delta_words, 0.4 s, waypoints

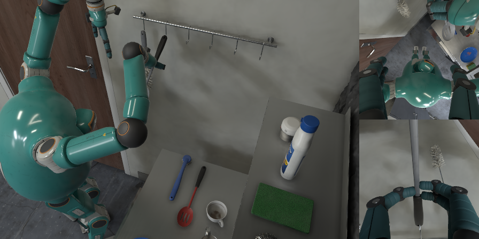R -105 853 1067, 23 74 63, -93 -3 37, 6, tips 0 -14 130, 12 7 130, -12 10 131. L -284 722 1034, 0 100 0, 42 0 -91, 126, tips 0 75 145, 12 -74 147, -12 -74 147. Camera 1336, 0 74 67, 100 0 0

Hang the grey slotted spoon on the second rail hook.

R right 11 down 24 away 23 tipaway 15 ccw 2 tipright 6 close 6t500505498i500495497m500496498 L right 0
